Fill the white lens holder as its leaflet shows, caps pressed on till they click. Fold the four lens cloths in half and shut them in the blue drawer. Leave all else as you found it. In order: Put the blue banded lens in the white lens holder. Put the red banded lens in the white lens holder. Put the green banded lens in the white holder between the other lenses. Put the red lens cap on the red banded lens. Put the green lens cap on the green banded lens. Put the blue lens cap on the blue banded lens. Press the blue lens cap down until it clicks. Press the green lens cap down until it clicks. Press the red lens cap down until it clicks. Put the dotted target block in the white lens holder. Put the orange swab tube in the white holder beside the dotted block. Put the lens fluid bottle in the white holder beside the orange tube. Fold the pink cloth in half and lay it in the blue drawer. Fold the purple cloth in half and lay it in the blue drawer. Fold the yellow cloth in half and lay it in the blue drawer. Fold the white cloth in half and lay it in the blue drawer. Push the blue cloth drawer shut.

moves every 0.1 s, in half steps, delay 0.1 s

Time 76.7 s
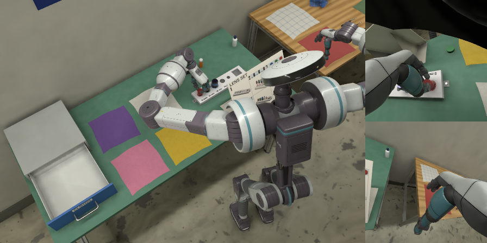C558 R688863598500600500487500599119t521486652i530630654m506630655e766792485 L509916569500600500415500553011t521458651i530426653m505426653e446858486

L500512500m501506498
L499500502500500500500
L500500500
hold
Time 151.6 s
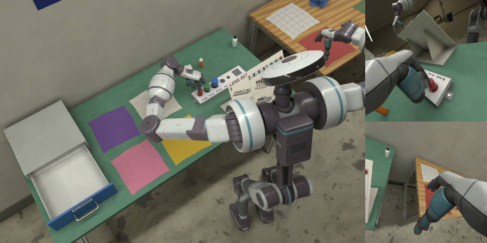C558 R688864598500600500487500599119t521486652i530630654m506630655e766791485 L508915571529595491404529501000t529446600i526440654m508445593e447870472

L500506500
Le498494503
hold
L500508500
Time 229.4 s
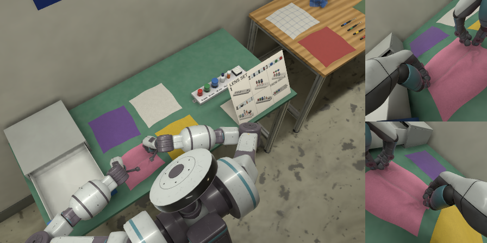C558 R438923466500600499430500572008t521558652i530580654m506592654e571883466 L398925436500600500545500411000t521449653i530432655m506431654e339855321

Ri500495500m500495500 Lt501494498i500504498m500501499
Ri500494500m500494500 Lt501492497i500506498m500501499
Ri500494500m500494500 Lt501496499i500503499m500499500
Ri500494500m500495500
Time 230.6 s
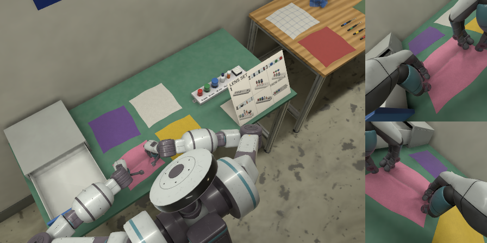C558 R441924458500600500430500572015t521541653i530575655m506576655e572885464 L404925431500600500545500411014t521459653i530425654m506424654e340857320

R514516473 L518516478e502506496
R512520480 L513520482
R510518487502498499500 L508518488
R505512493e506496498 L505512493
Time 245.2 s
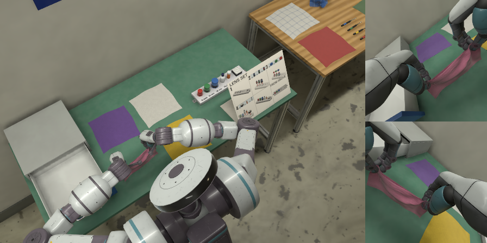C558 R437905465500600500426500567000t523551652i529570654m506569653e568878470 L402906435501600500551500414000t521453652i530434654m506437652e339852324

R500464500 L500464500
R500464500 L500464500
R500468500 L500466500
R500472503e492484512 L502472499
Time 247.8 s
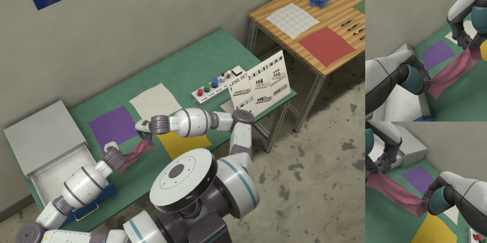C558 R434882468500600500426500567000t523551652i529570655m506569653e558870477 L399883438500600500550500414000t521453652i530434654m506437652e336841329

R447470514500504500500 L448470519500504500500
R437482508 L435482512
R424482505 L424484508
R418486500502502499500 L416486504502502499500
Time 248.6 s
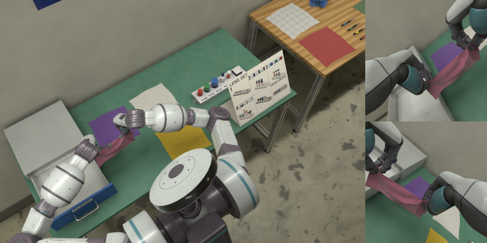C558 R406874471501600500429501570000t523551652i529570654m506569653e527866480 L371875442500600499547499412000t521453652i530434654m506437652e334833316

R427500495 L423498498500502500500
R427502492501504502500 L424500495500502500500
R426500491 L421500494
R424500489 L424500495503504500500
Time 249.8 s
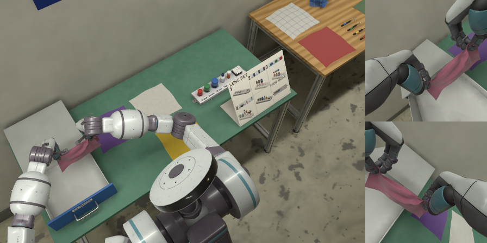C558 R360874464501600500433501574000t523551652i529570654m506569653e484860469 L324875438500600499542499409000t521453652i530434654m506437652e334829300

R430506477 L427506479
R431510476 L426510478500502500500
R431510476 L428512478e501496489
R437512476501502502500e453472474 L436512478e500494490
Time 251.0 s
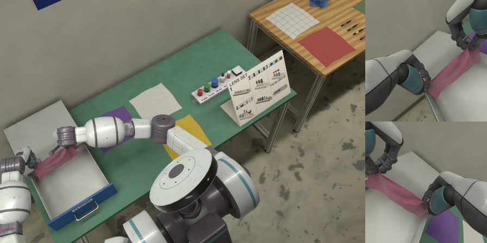C558 R333877455500600500434500575000t523551652i529570654m506569653e461848458 L295878429500600500541500409000t521453652i530434654m506437652e334829295

hold
L500500500500502500500
hold
hold
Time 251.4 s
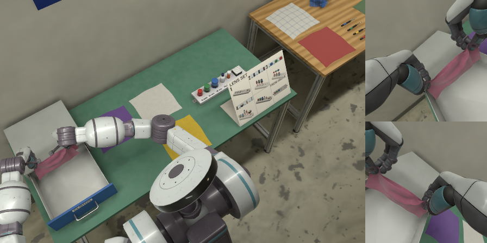C558 R333877455500600500434500575000t523551652i529570654m506569653e461848458 L295878429500600500540500409000t521453652i530434654m506437652e334829295

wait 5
R500504500e503496503 L500504500
R500512500e505490506 L500510500
R500522500e507484512 L500520500
R501530502e509480514 L500530500
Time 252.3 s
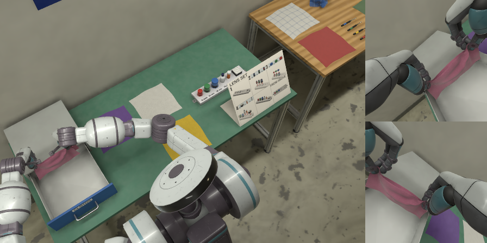C558 R333878455500600500434500575000t523551652i529570654m506569653e462847459 L295879429500600500540500408000t521453652i530434654m506437652e334829295

R503538500e509484514 L502540499
R502540499498500501500e509498508 L500542500
R502544499e507514502 L502546499
R502544499 L502546499
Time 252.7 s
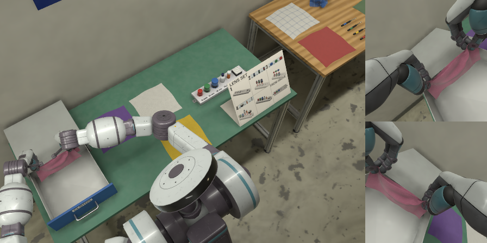C558 R333886455500600500434500575000t523551652i529570654m506569653e463844461 L296887429500600500540500408000t521453652i530434654m506437652e335831295

R502544499 L502544499
R503546497 L502544496
R503546495503500503500 L503544495503500500500
R505544493505500503500 L505544493504500502500
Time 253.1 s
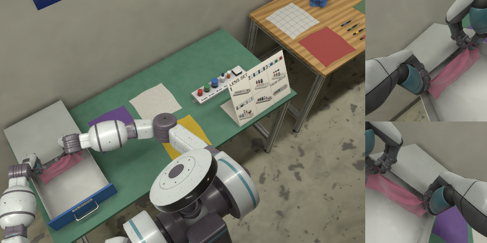C558 R333895454500600500434500575000t523551652i529570654m506569653e464849460 L296896428500600500540500408000t521453652i530434654m506437652e335834294

R508542488505500503500 L508542488507500505500
R512534483507500505500e513518503 L512534483508500507500
R518530475508500507500e517516505 L517530473509500505500
R522526467508500507500e517520505 L522526467509500505500
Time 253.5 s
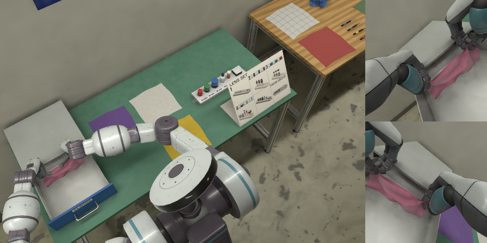C558 R335903452497600504434495575000t523551652i529570654m506569653e467854460 L297905426497600504540505409000t521453652i530434654m506437652e336836290

R524524463508500507500 L525524464508500507500
R525524464509500505500 L525526464508500507500
R525522467509500505500 L524522466509500505500
R524524466508500504500e515534493 L524524466509500505500
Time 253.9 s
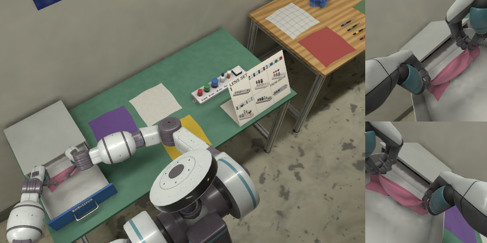C558 R339908445492599510435487575000t523551652i529570655m506569653e471859461 L302910420492599510540512409000t521453652i530434654m506437652e338836281

R524524466508500504500 L522524467509500505500
R524526466509500505500 L522524467509500505500
R522522467509500505500 L522524467508500504500
R522524467507500505500 L522524467507500505500
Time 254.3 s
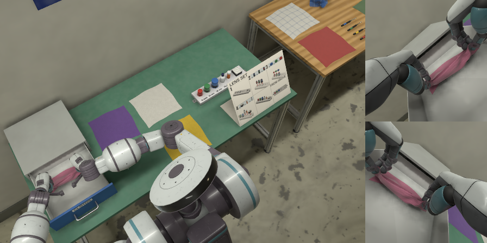C558 R344913439488598516435480574000t523551652i529570655m506569654e474866460 L307914413488598517539520410000t521453652i530434654m506437652e341834272

R520522471507500505500 L520520471507502505500
R518520475505500503500 L520518474507502505500
R513512482504500502500e502506496 L513514482
R508508488503500500500e499500498 L508510488503500500500
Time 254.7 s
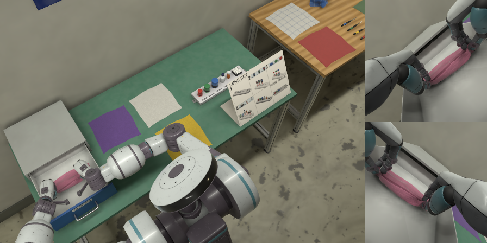C558 R348917433484597521436474572000t523551652i529570655m506569654e476870458 L311918407485596522538526411000t521453652i530434654m506437652e343833265

hold
hold
R500500500
R500500500
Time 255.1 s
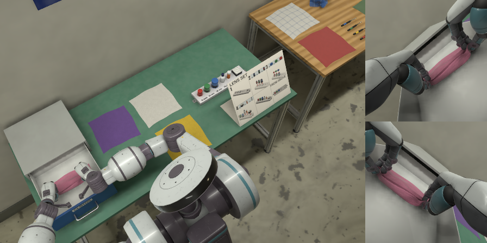C558 R349918431484596522436473572000t523551652i529570655m506569654e476870458 L312920405485596523538527411000t521453652i530434654m506437652e344833264

R502500499 L502500499
R503496495 L503496495
R507492489499500498500 L507494489497498500500
R512490483497500497500 L511492481496498498500
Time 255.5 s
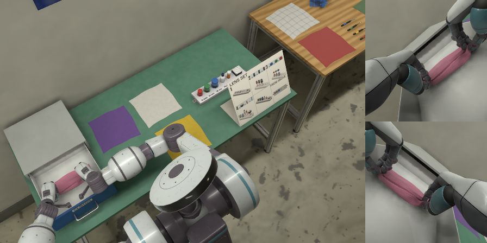C558 R350918430484596522436473572000t523551652i529570655m506569654e476871458 L312919405485596522538527411000t521453652i530434654m506437652e344832264

R515492477497502497500 L515492477495498497500
R515498475495502497500 L518496475495500497500
R515502475495500497500e499502498 L518502475495500497500
R515506480496500495500 L515506480495500497500
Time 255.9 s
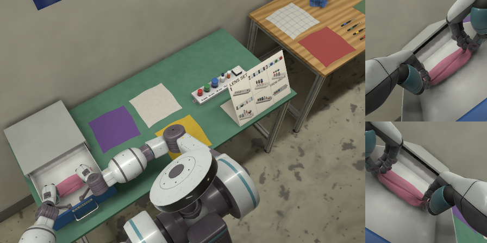C558 R353917426486597519436477573000t523551652i529570655m506569654e476872458 L316918400486597519539523411000t521453652i530434654m506437652e345829261

R511506486497500497500 L510506487
L504504492
R502502499499500498500 L502502496499500498500
hold
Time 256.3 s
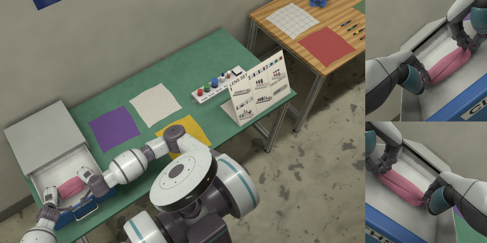C558 R355918423488598518436479574000t523551652i529570655m506569654e476872457 L317919397487598517540521411000t521453652i530434654m506437652e346828259

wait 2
Lt503478492i499516494
Rt501509496i500492496m500500499 Lt502488496i499506497m500496501
Rt499489501i501508500m500513501 Lt500508500i500489500m500482502
Rt499476502i501516500m500516500 Lt500522501i500473501m500477502
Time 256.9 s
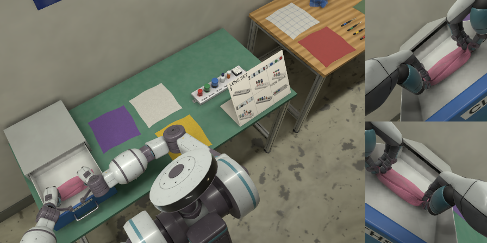C558 R355918423488598517436479574000t523551651i529571654m506570654e476872457 L318919397488598517540520410000t521452652i530434654m506434652e346828259

Rt499472502i501520501m500515500 Lt500525501i500477500
Rt499481501i500515500m500513500 Lt500517501i500484500m500487501
Rt500493500i500507500m500508501 Li500496500
Rt500499500
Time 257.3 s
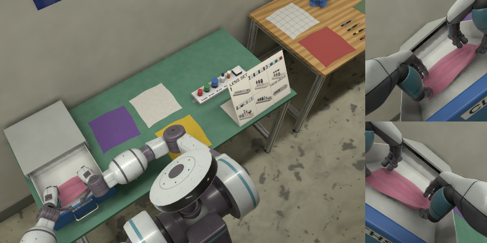C558 R355918423488598517436479574045t521525653i530590654m506589654e476872457 L318919397488598517540520410044t521475653i530409654m506411654e345828259

hold
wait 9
R500498500
R498490501 L498492501
R497480503497500500500 L497480503499500498500
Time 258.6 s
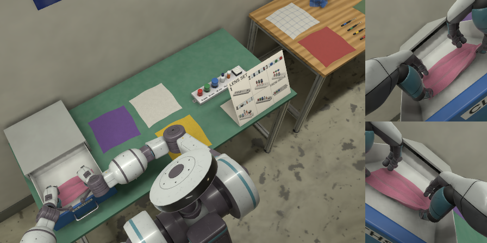C558 R355918423488598517436479574047t521524653i530591654m506591655e476872457 L318919397488598517540520410047t521476653i530409655m506409655e346828259

R495462504496500498500 L495460507497502497500
R493444508495500497500e492470512 L495444509495502497500
R492432512491500495500e487462513 L493434513491500495500
R490432513488500492500e486464511 L491432515488500492500
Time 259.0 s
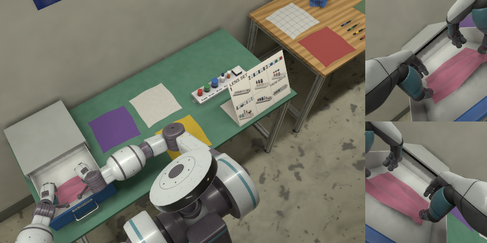C558 R354909424490598514435482574047t521524653i530591654m506591655e475869459 L316910398490598514540517410047t521476653i530409655m506409655e345826259

R491434515488500492500e486466509 L491432515488502492500
R490432516488500492500e485466507 L490432516488500492500
R487432516488500492500e484464505 L490434516488500492500
R489440514488500492500 L490440516488500492500
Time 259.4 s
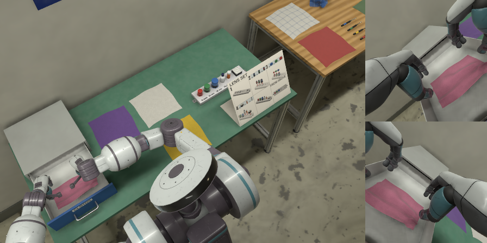C558 R352895427496600505434493575047t521525653i530591654m506591655e472861461 L315896401496600506540507409047t521476653i530409655m506409655e344825261

R492454512492500493500 L492452512491500495500
R495470509495500497500 L495470507493500495500
R498486504 L497486503
hold
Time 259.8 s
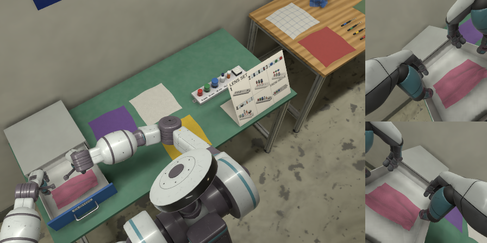C558 R351886429500600500434500575047t521525653i530591654m506591655e470856461 L313887403500600500540500408047t521476653i530409655m506409655e342825266

L500500500
R500500500
R498502501
R498510501 L498510501
R501522502 L498522501e498498504
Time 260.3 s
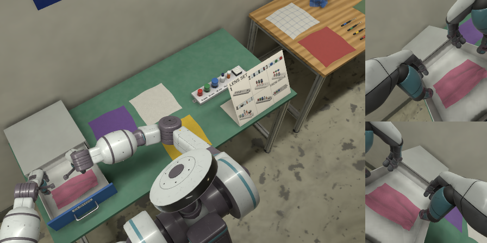C558 R351886429499600500434500575047t521525653i530591654m506591655e470856461 L313887403500600500540500408047t521476653i530409655m506409655e342825266

R501540502 L498542504
R503556503e510522497 L497556505
R503568503e512526496 L497568505500502500500
R501570504e513528494 L495570507
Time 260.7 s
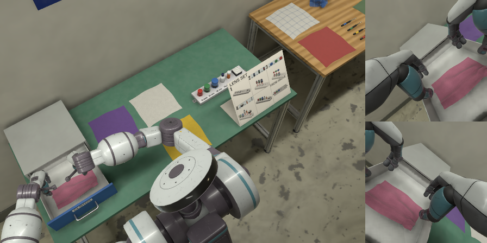C558 R351894429500600500434500575047t521525653i530591654m506591655e471860461 L313895404500600500540500408047t521476653i530409655m506409655e341827268

R503572503500500500500e512534493 L498570507
R501568504e511530491 L497572505
R504570502e511532491 L497568505
R503562503500500500500e511526491 L497562505500502503500
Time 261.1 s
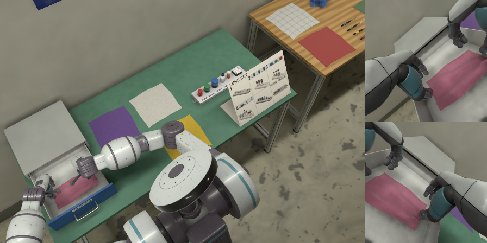C558 R351908430500600500434500576047t521525653i530591654m506591655e474866459 L312910405500600500539500408047t521476653i530409655m506409655e341831271

R503550503 L500550503
R501530502 L498532501
R501514502 L498514501
hold
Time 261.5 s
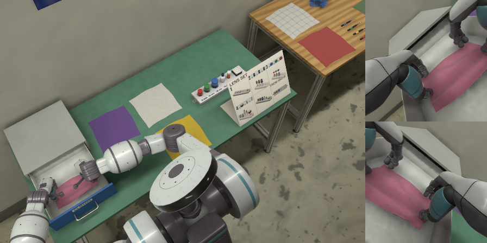C558 R352919430500600500434500575047t521525653i530591654m506591655e475871458 L312920406499600500538500408047t521476653i530409655m506409655e340835273

hold
hold
hold
R500504500 L500504500
R500506500 L500506500
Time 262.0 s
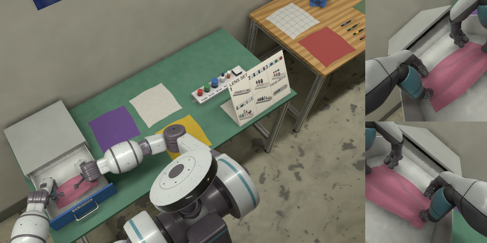C558 R352919431500600500434500576047t521525653i530591654m506591655e476871458 L312921406499600500538500408047t521476653i530409655m506409655e340835273

R500508500 L500506500
R500506500 L500506500
R500506500 L500508500
R500506500 L500508500
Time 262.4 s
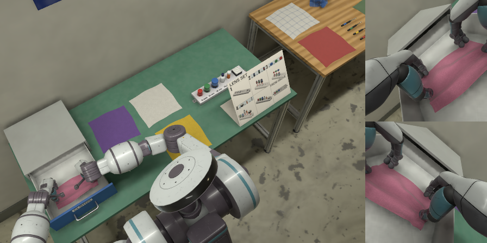C558 R352921431500600500434500576047t521525653i530591654m506591655e476872457 L312922406499600500538500408047t521476653i530409655m506409655e340835274

R500508500 L500506500
R500508500 L502506499
R500506500 L500506500
R500506500 L500506500
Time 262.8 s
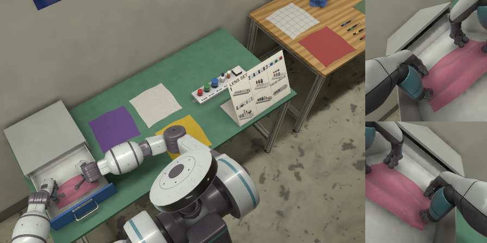C558 R352922431500600500434500576047t521525653i530591654m506591655e476872457 L312923406499600500538500408047t521476653i530409655m506409655e340836274

R500506500 L500508500
R500506500 L500508500
R500508500 L500506500
L500508500
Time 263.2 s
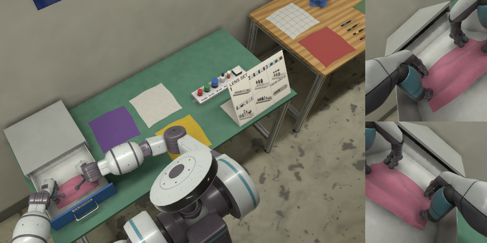C558 R352923431500600500434500576047t521525653i530591654m506591655e476873457 L312924406499600500538500408047t521476653i530409655m506409655e340836274

R500506500
Lt501499501
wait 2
Rt500504500i500497500m500496500 Lt501496500i500505500m500504500
Rt500507500i500494500m500493500 Lt501493500i500508500m500507500
Rt500510500i500491500m500490500 L497506500t501490500m500510500
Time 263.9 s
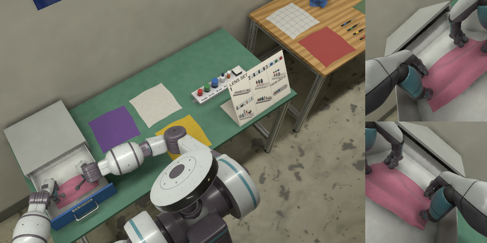C558 R352923430500600500434500576046t521525653i530591654m506591655e476873457 L312924406499600499538499408045t521475654i530410655m506410655e340837274

Rt500509500i500490500m500495500 Lt500494500i500506500m500505500
Rt500503500i500496500m500495500 Lt500494500i500505500m500505500
Rt500503500i500496500m500497500 Lt500499500i500502500m500501500
Rt501503499m500498499 Lt501489497i500507498m500504499
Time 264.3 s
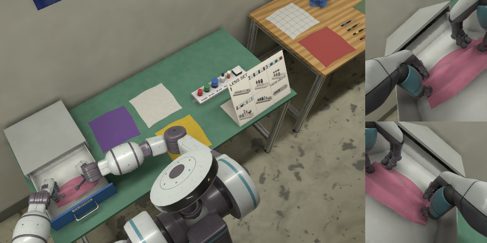C558 R352923430500600500434500576027t521534653i530581654m506582655e476873457 L312924406499600499538500408029t521468654i530418655m506418655e340836274

Rt501513497i500491498m500495498 Lt502480494i500513496m500507497
Rt502522494i500486496m500492497 Lt502480494
Rt502517495i500489496m500494498 L498504501t501490497i500506498m500504499
R500504500t501507498i500495499 L500502500t500499500i500501500
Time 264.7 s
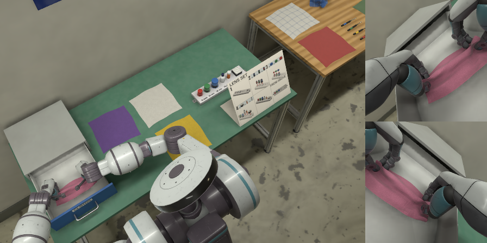C558 R352923431500600500434500576009t522546651i530573653m506576653e476873457 L312925406499600499538500408004t522451649i530430652m506425652e340837274

Rt500499501i500499501m500499501 L500504500t500503502i500499501m500500501
R500504500t500495502i500501501m500500501 L500506500t500505502i500498501
R500506500t499494502i500502501m500500501 Lt499506502i500497501m500499501
R500508500t499495502 Lt499506502i500497501m500500501
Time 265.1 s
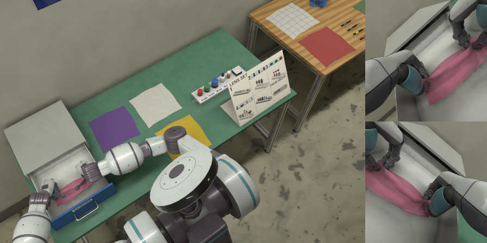C558 R352923430500600500434500576003t522549650i530570653m506574653e476873456 L312925406499600500538500408004t522452650i530429652m506426653e340837274

Rt499496502i500503502m500500501 L499508498t499506502
Rt500496501 Lt500506502i500497501
Lm500499500
Lt500506502i500498501
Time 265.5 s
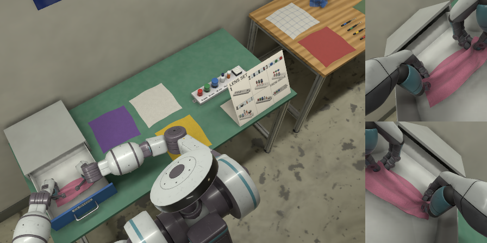C558 R352923430500600500434500576008t522544652i530571653m506574654e476873456 L312925406499600500538500408008t522455651i530427653m506425654e340837274

Rt500498501
R498508501 L499508498
hold
Ri500503501 L497508500
hold
R498506501
Li500499501
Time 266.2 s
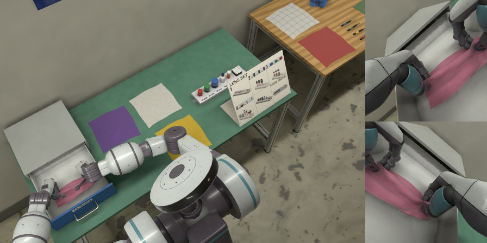C558 R352923430500600500434500576010t522542653i530571654m506574654e476873456 L312925406499600500538500408012t522457652i530426654m506424654e340837274

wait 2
Rt500504499i500499500m500498500 L499508498t500498500i500502499m500502500
Rt501512497i500494498m500495499 Lt501489497i500508497m500505499
Rt502521493i500488496m500492497 Lt502481493i500513495m501508497
R500506500t502521492i499488495m500492497 L500506500t502480492i500513495m501508497
Rt502518493i499488496 Lt502484494
